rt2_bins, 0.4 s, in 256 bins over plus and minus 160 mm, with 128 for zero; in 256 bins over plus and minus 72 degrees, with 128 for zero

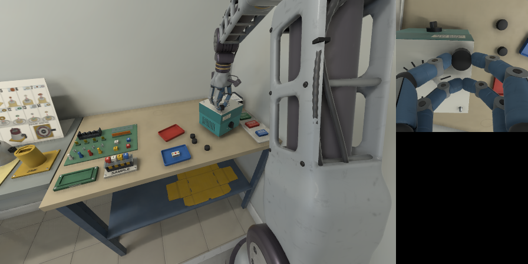R 856 -127 183, 0 0 -100, -39 92 0, 21, tips 19 -19 146, 18 19 146, -18 6 142, -18 -5 142. Base. Head -19 39. Camera 321 162 502, 74 -26 -63, -33 -94 0

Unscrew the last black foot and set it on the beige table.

0 122 130 137 128 128 105 242 128 128 128 128 128 128 128 128 128 128 128 128 128 128 128 128 128
